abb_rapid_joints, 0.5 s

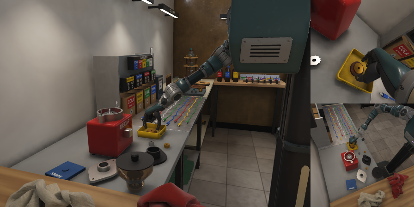R joints 22 70 -60 96 23 -27 59, 475 -357 762, 4 0 -100, 100 0 4, 32, tips 15 15 125, 15 79 126, 6 44 74, -10 40 65, -22 39 59. Torso joints 754. Base. Camera 101 677 1167, 31 -92 -25, -95 -32 -1
MoveAbsJ [21.8,69.7,-60.3,95.9,23.2,-27.5,59.2], vmax, fine, tool0;
g_MoveTo 31.5;
Set_thumb [14.7,14.9,124.8];
Set_index [14.9,79.1,125.7];
Set_middle [6.1,43.7,74.2];
Set_ring [-9.7,39.7,65.5];
Set_little [-21.5,39.1,59.5];
Set_torso [753.9];
Set_base [0.0,0.0,0.0];

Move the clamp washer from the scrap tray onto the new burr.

MoveAbsJ [20.8,67.9,-60.0,93.6,21.6,-26.5,59.6], vmax, fine, tool0;
g_MoveTo 14.5;
Set_thumb [15.6,29.5,122.7];
Set_index [16.0,62.0,123.7];
Set_middle [6.2,43.7,72.2];
Set_ring [-9.8,40.7,64.5];
Set_little [-20.5,39.1,57.5];
Set_base [0.2,0.0,0.0];
